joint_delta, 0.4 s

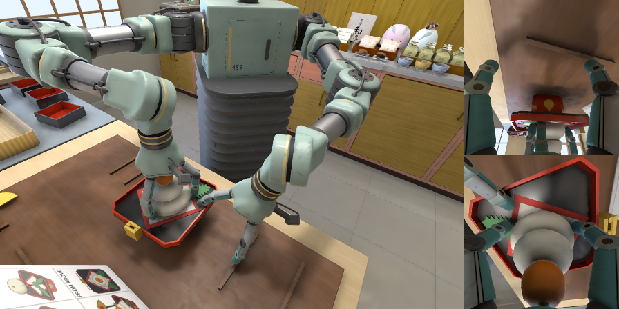R joints 96 55 -101 113 -120 100 -63, 450 -285 102, 0 0 -100, 0 -100 0, 105, tips 0 -62 146, 52 30 146, -51 30 146. L joints 82 -5 -91 53 -102 90 26, 523 -146 59, -21 -33 -92, 98 -7 -19, 142, tips 0 82 147, 71 -41 147, -71 -42 147. Torso joints 332. Base. Camera 825 -236 515, -75 20 -63, 22 97 5

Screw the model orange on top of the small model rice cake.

R500500500500500500500481t500510500i488493501m513492499 L500498497499497500502491m506504502 B500500500
